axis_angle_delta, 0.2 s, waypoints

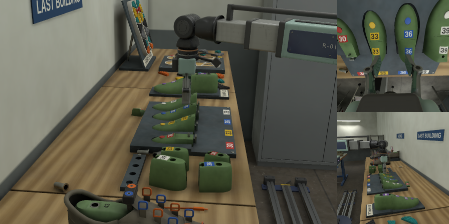R 602 -248 109, -1 -1 -100, 1 -100 1, 57. Camera 547 1041 517, 8 -94 -34, -100 -9 2

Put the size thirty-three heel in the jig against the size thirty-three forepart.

position: 0.5 9.2 -0.2; rotation: 0.68 -0.16 -0.71 0.3
